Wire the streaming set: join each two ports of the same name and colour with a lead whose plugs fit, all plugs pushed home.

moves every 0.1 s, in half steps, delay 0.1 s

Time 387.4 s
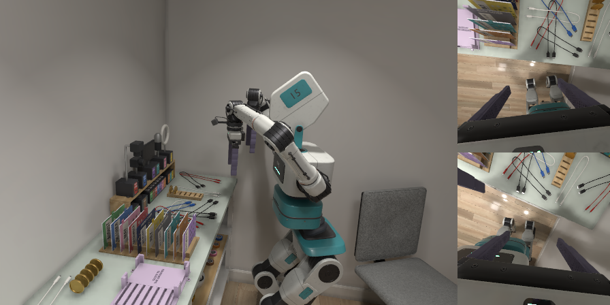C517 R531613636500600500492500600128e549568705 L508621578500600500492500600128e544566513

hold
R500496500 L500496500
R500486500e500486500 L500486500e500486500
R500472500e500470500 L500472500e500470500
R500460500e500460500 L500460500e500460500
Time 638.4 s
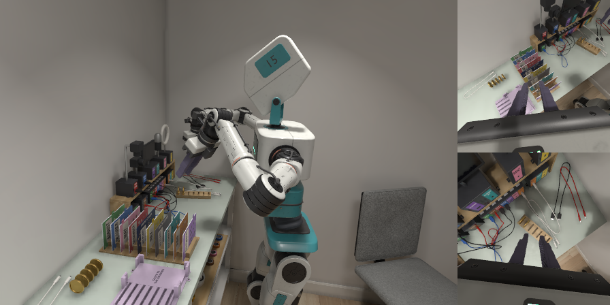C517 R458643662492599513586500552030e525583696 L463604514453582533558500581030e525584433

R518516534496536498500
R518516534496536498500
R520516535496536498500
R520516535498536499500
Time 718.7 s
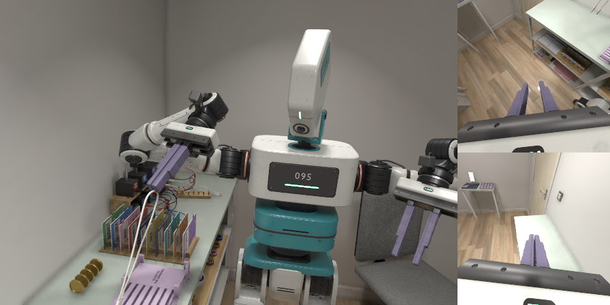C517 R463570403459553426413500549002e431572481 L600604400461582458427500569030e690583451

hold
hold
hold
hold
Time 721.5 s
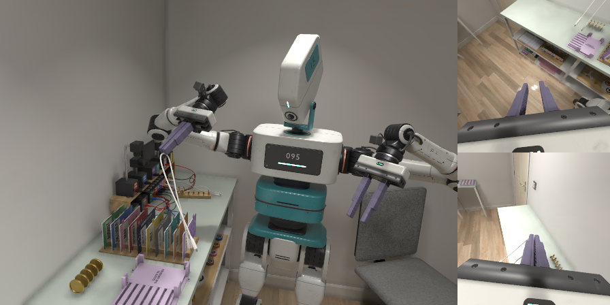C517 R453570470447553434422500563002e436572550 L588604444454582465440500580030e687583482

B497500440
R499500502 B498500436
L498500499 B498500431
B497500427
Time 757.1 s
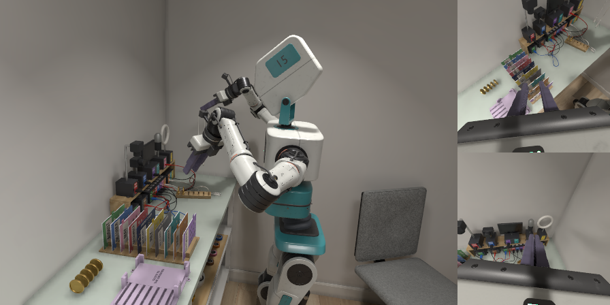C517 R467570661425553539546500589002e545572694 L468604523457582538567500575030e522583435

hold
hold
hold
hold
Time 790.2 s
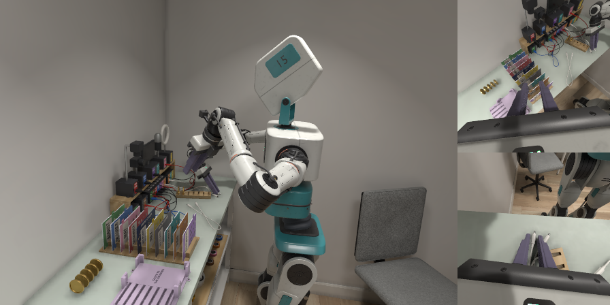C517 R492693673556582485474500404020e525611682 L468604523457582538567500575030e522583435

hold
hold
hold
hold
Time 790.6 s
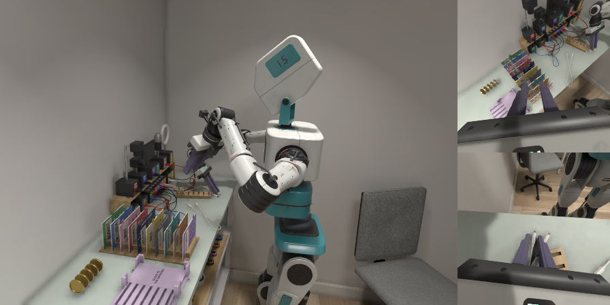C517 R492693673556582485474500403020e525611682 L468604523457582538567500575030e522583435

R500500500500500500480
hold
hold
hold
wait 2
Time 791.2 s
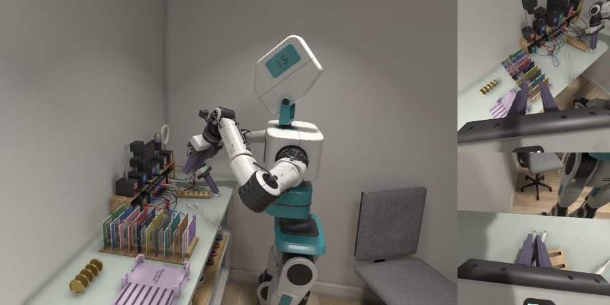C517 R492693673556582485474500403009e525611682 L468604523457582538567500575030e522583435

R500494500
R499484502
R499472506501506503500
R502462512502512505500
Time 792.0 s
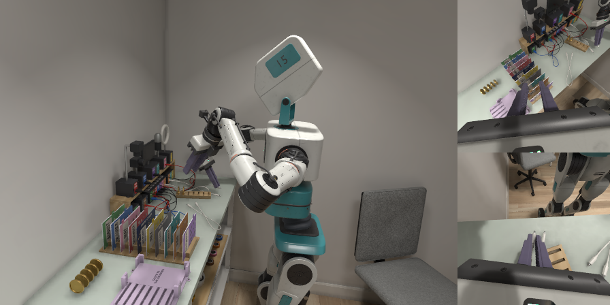C517 R492684677547586480460500408009e533606689 L468604523457582538567500575030e522583435

R498494525508532512500
R498496525508532512500e541480522
R497498527508532512500
R496498529511534511500
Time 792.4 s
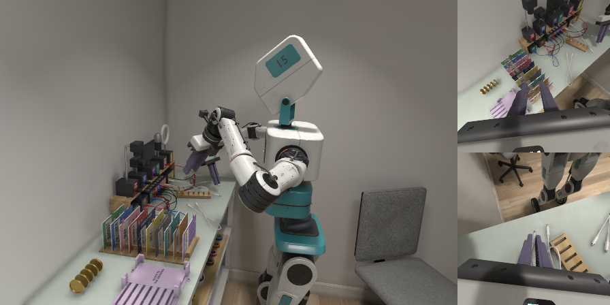C517 R492682682533591475439500421009e542602694 L468604523457582538567500575030e522583435

R496498529511534509500
R496498531509532508500
R493500532509534508500
R491502531510534507500
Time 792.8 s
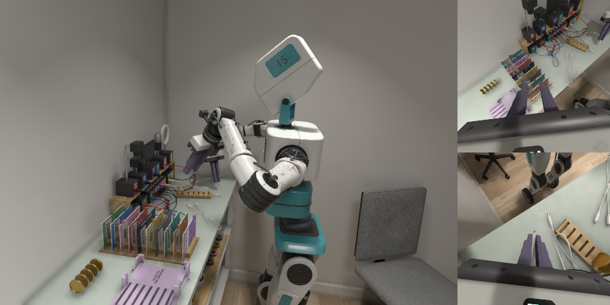C517 R491682689518595476419500442009e552599698 L468604523457582538567500575030e522583435

R491502531510534507500
R489502530511534505500
R486502529509534504500
R484502528507534503500
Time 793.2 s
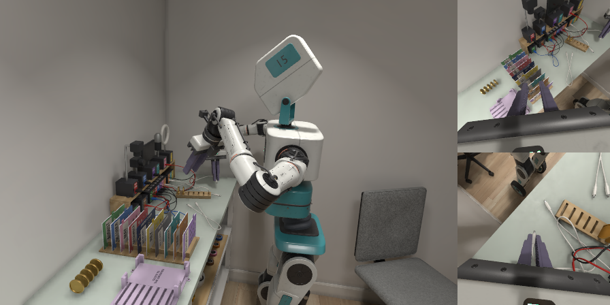C517 R489682695509598480407500462009e555599699 L468604523457582538567500575030e522583435

R482502527508536501500
R478502525508536501500
R475500522506536501500
R475500522504536502500
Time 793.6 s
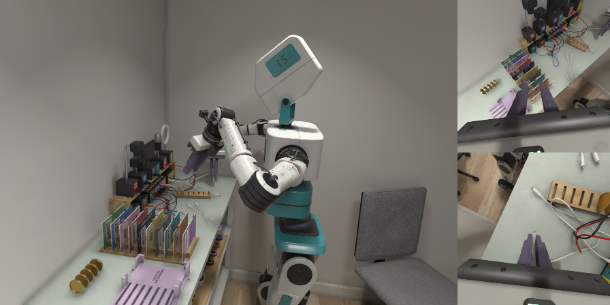C517 R484683701502599484401500489009e555599699 L468604523457582538567500575030e522583435

R474502519504534502500
R473502517503534499500
R470502515500536500500
R468500513499536502500
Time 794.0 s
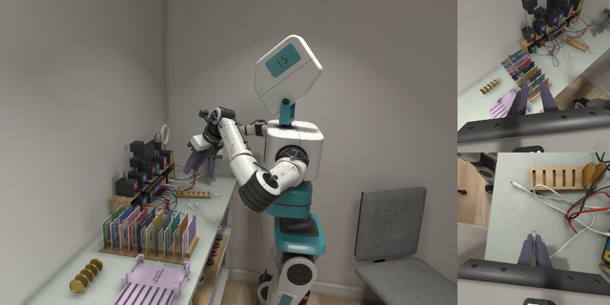C517 R478683706498599486402500520009e550600697 L468604523457582538567500575030e522583435

R469500511499536502500e478496495
R467500510497536501500e477498492
R469498511497536503500
R468498508497536503500
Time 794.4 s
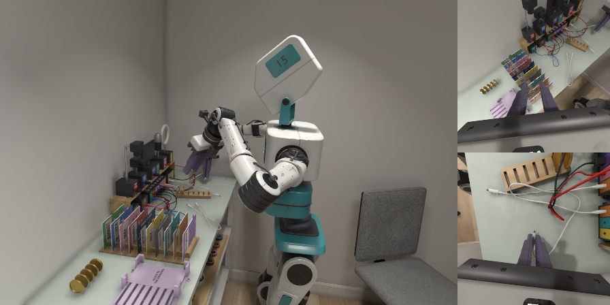C517 R472683708493599486410500543009e546600696 L468604523457582538567500575030e522583435

R468498508494536504500
R467498506493534506500
R467496506493534506500
R467494506494534508500
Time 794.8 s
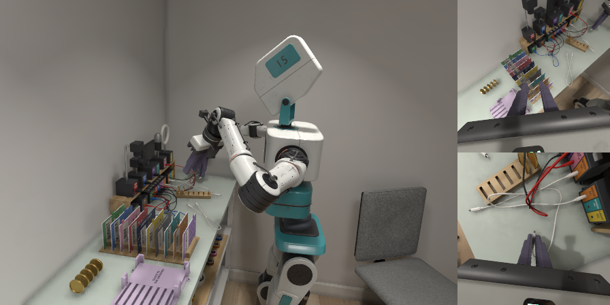C517 R465683710487598484425500566009e543602695 L468604523457582538567500575030e522583435

R467496506493534510500
R467494506493534510500
R467492506493534510500
R467492506493534512500
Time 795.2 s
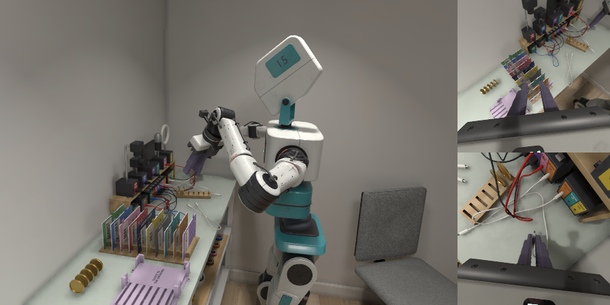C517 R457682711476596484445500583009e542602694 L468604523457582538567500575030e522583435

R467494506494532513500
R467494506494532513500
R466494507496532515500
R468496508496532515500
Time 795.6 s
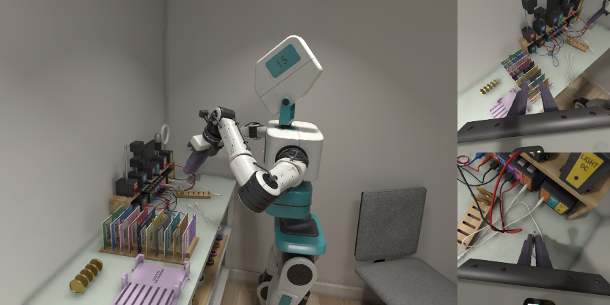C517 R449680712462592488471500596009e544603695 L468604523457582538567500575030e522583435

R469498511497534516500e510496507
R467502510497534516500
R468506508499532517500
R467512510500532515500
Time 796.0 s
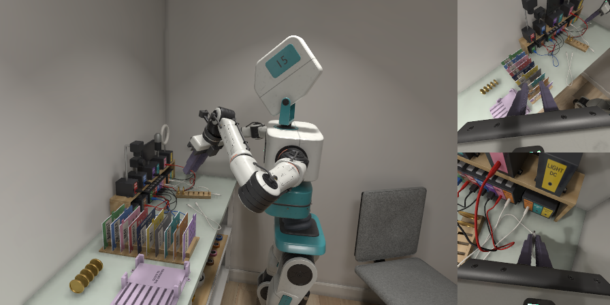C517 R443680714451587496493500600009e546603696 L468604523457582538567500575030e522583435

R463520510501528513500
R453530508502522512500
R453532508501514509500
R462526508
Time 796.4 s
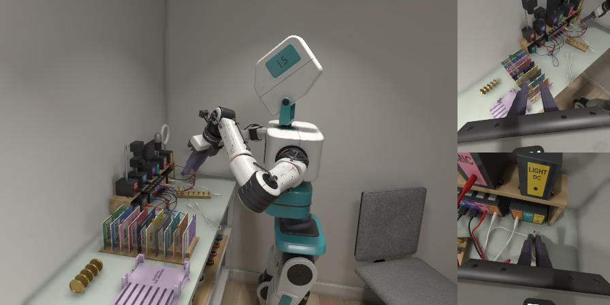C517 R433685716442581508515500599009e540608692 L468604523457582538567500575030e522583435

R475516507
hold
hold
hold
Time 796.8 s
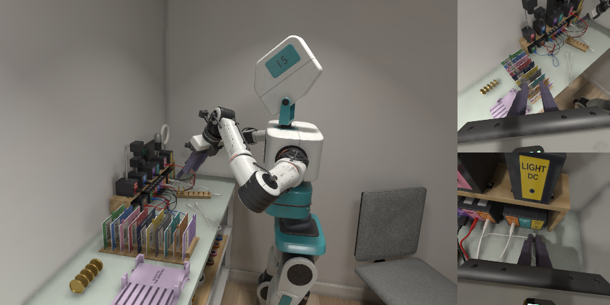C517 R428688717441580509516500599009e536610690 L468604523457582538567500575030e522583435

R492500503501502503500
R486502507502502505500
R482502506502502505500
R482500506502502505500
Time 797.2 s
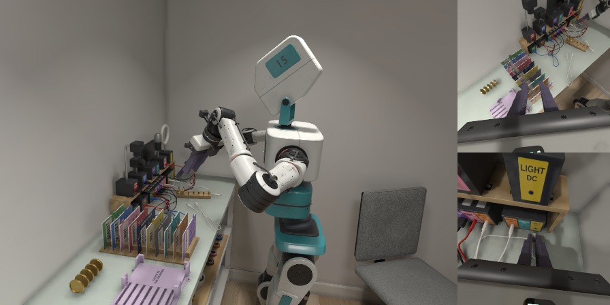C517 R427688718440579510517500599009e535611689 L468604523457582538567500575030e522583435

R481500503
R481498503500500504500
R477496503
R472494503501500507500
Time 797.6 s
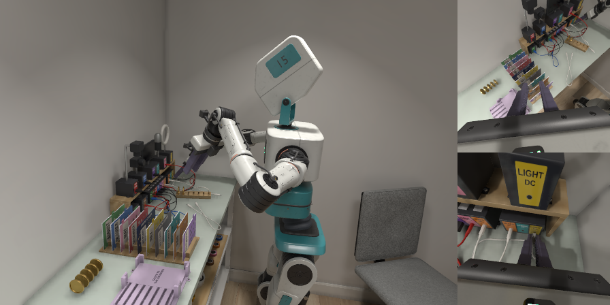C517 R424688719438578511517500599009e533612687 L468604523457582538567500575030e522583435

R469492502502502510500
R466488503502502512500
R462488503501502513500
hold
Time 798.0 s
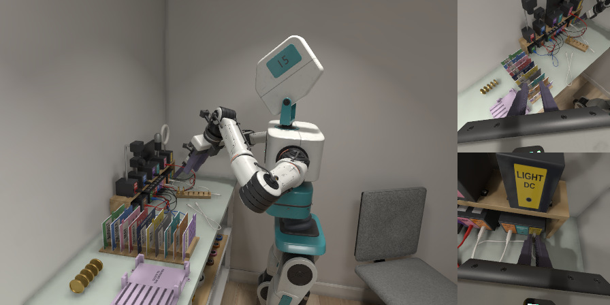C517 R423688719438577511517500599009e531613685 L469604523457582538567500575030e522583435

R471492501502502510500
R485496500502500505500
R496500500502500501500
R504502502501502498500
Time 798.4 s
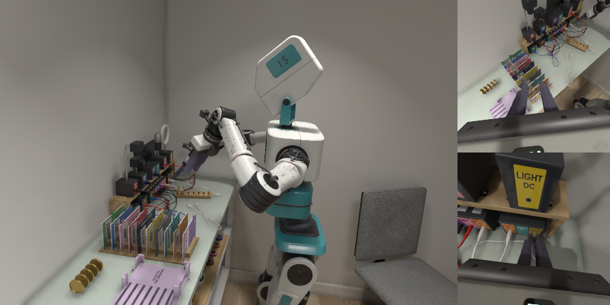C517 R423688719438577511517500599009e531613686 L468604523457582538567500575030e522583435

R504502500
hold
R504502502
hold
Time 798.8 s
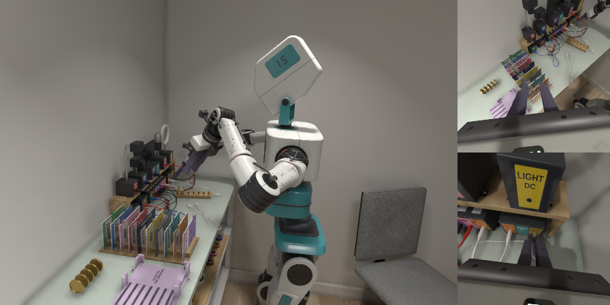C517 R423688719438578512518499598009e532612686 L468604523457582538567500575030e522583435

R506502502499500497500
R504502500
hold
hold
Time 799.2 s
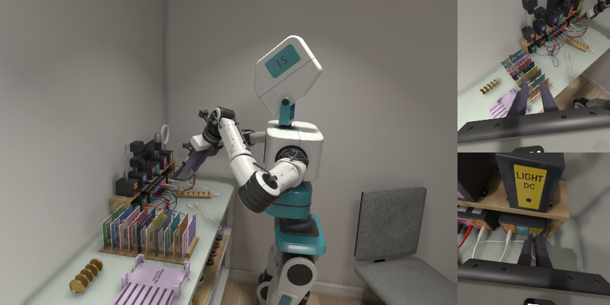C517 R423688719438578511517500598009e532612686 L468604523457582538567500575030e522583435

R502502501500500500510
R502500501500500500507
R506492501e508486508
R514480497
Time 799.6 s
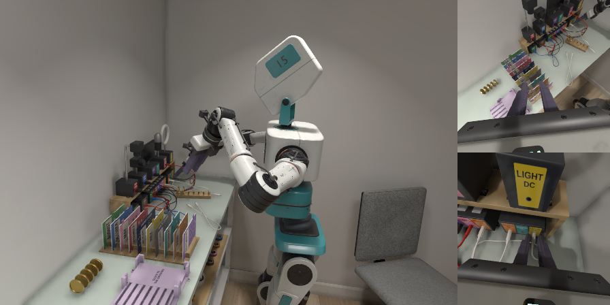C517 R424688719438578511518500598017e532611687 L468604523457582538567500575030e522583435

R530464496
R549452493499504497500
R567446492498510495500
R580448486498516495500
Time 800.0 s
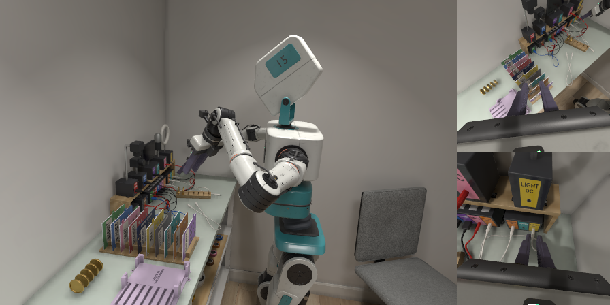C517 R434678718440579514521500598016e545603695 L468604523457582538567500575030e522583435

R591456480497522492500
R594466473497526492500
R592476459497528492500
R585484443495528491503
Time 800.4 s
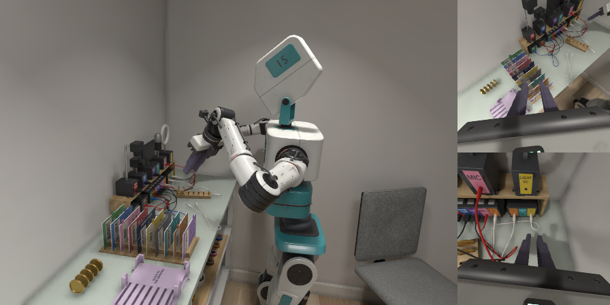C517 R454670711447582523539500592016e562596700 L468604523457582538567500575030e522583435

R576490430495528491500
R567496420495528491504
R554498410495528491500
R541500404496526494500
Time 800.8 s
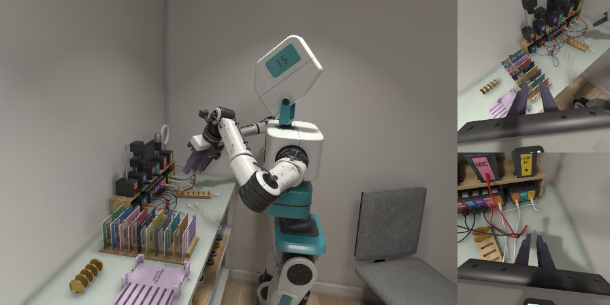C517 R467668697456585530556500583020e567594701 L468604523457582538567500575030e522583435

R527502401496526494500e444510493
R518502397496528494500e421516486
R506504396497528497500
R497512396497528497500
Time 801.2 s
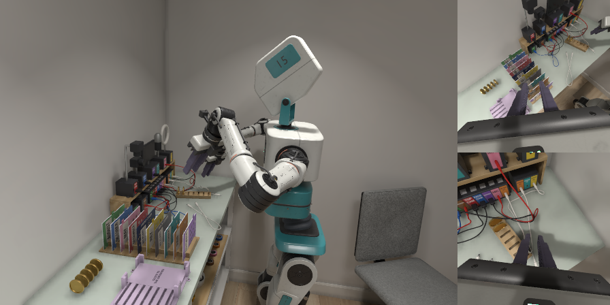C517 R473669672466587536573500568020e550599698 L468604523457582538567500575030e522583435

R487516399497528497500
R482522401498528499500
R478530404498526499500
R475540411498524499500
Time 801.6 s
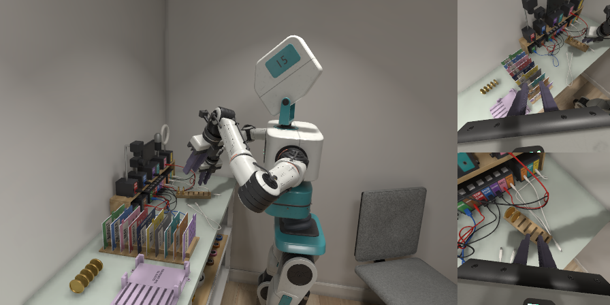C517 R470673653475588541585500553020e532606689 L468604523457582538567500575030e522583435

R477554423498520499500e433538428
R481562437498514499500e452534438
R487554460499508502500e474528458
R492540479
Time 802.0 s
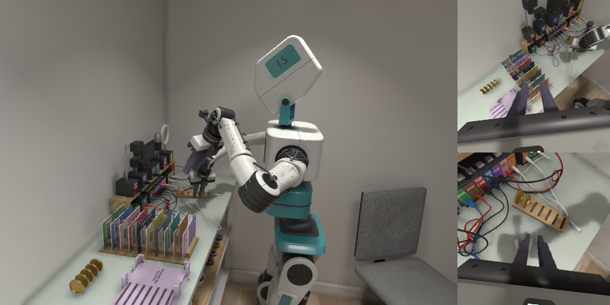C517 R465684637482588544591499541020e517615673 L468604523457582538567500575030e522583435

R497520492
hold
hold
R500500500
hold
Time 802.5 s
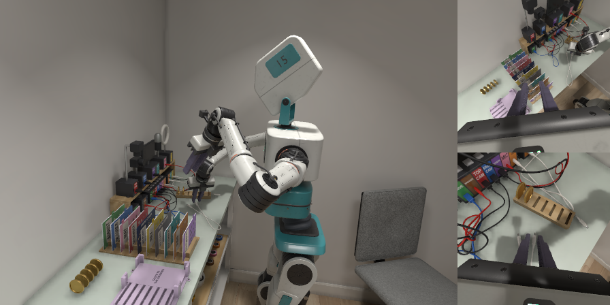C517 R465688635481588544592500540020e516617670 L468604523457582538567500575030e522583435

R500504500
R502506501498500499500
R503508499
R503508499
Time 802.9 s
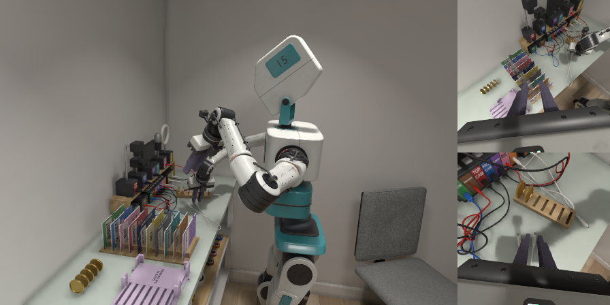C517 R465689635481588543592500540020e516618670 L468604523457582538567500575030e522583435

R504508500500498500500
R504508502
R502506501
R500506500
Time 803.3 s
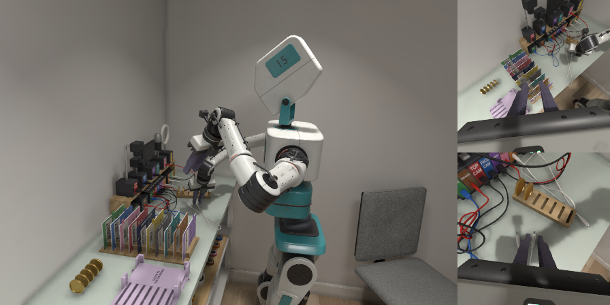C517 R466691635481588543591500541020e517618670 L468604523457582538567500575030e522583435

R498506499
R498508499
R500508500
R500506500
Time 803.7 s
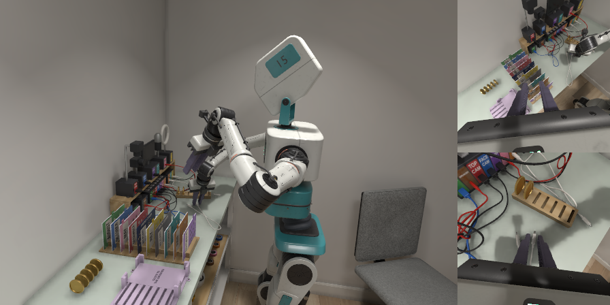C517 R466692635481588543591500541020e517619670 L468604523457582538567500575030e522583435

R500506500
R500506500
R500506500
R500510500
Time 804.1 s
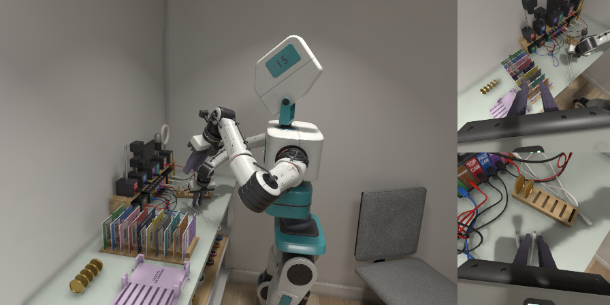C517 R466693635481588543591500541020e517620670 L468604523457582538567500575030e522583435

R500500500
hold
hold
hold
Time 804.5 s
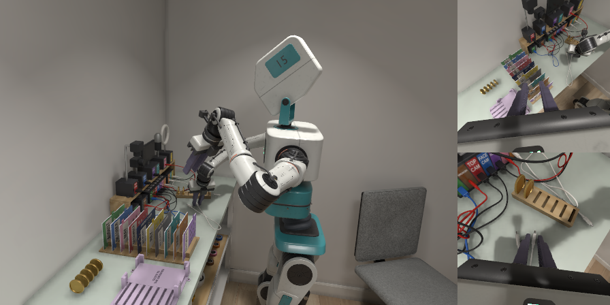C517 R466693635481588543591500541020e517620670 L468604523457582538567500575030e522583435

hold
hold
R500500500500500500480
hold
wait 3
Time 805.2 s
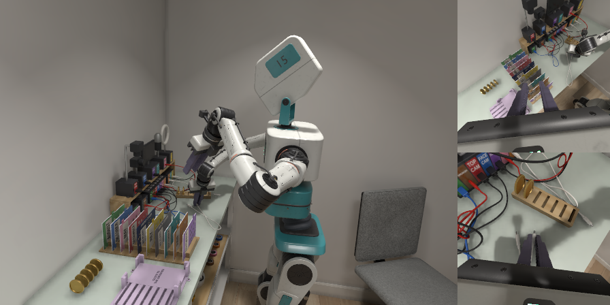C517 R466693635481588543591500541009e517620670 L468604523457582538567500575030e522583435

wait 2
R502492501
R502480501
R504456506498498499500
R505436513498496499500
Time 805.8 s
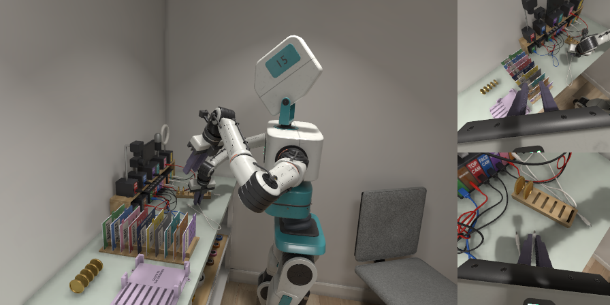C517 R466690635481589542591500542009e517618671 L468604523457582538567500575030e522583435

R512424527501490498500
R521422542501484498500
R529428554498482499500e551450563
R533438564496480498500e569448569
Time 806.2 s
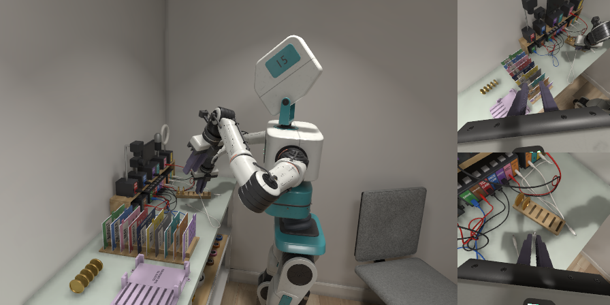C517 R469675641478589540587500548011e522611679 L468604523457582538567500575030e522583435

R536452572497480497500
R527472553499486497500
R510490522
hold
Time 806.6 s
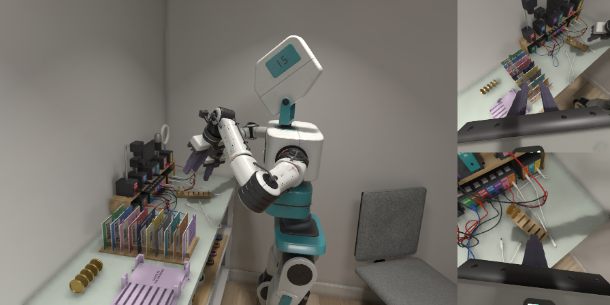C517 R476665654473590535580501560000e537602692 L468604523457582538567500575030e522583435

hold
R496502489500504500515
R490508478500508500520
R483520462502516501500
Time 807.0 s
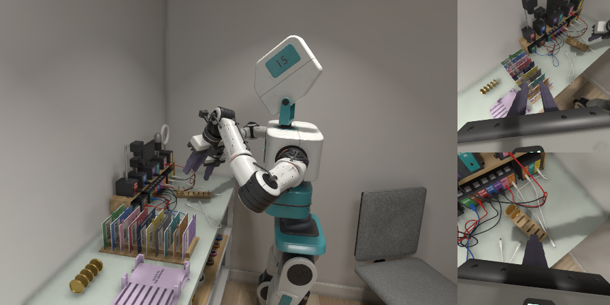C517 R475665654474590535580500560000e537603692 L468604523457582538567500575030e522583435

R479534452502522501500
R478550454502526501500
R483562464504526502500
R491568476504524502500
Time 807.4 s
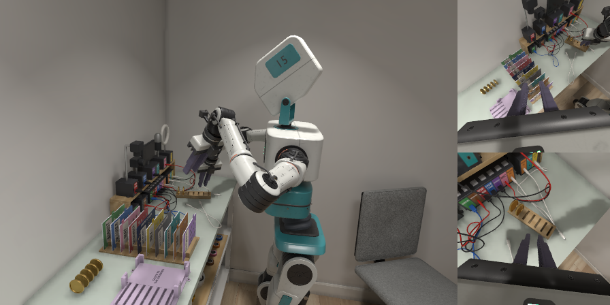C517 R471674644481589541590500544020e522612679 L468604523457582538567500575030e522583435

R496568485502520501500e481532468
R497554492501514503500e490522478
R497536497501508503500
R500518500
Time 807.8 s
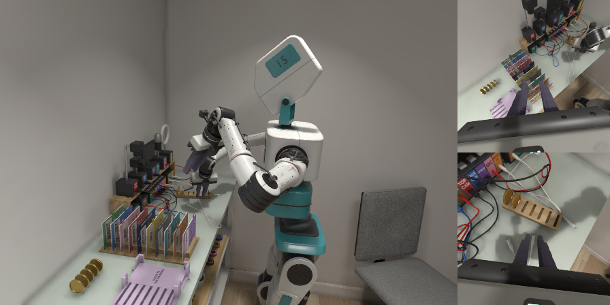C517 R470687641486588545595500531020e519617673 L468604523457582538567500575030e522583435

hold
hold
hold
R501502498
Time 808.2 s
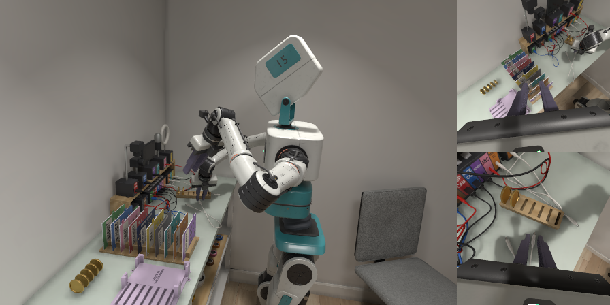C517 R470688641486588545595500531020e519618673 L468604523457582538567500575030e522583435

R501506498
R501510498498500499500
R500510500
R502510501
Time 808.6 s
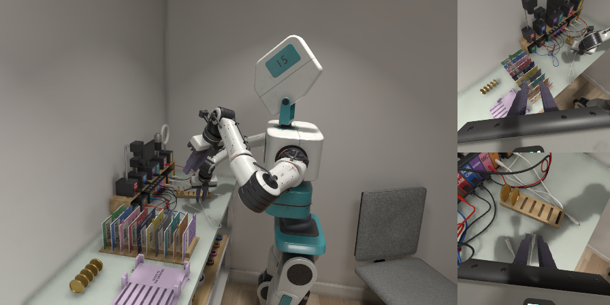C517 R470690641486589544595500531020e519618673 L468604523457582538567500575030e522583435

R502508501
R500506500
R500506500
R500508500
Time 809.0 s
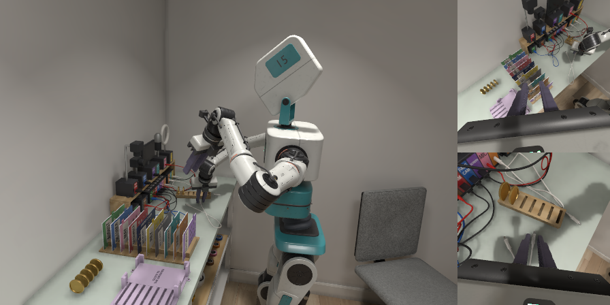C517 R470691641486589544595500531020e520619673 L468604523457582538567500575030e522583435

R500508500
R500506500
R500506500
R500506500
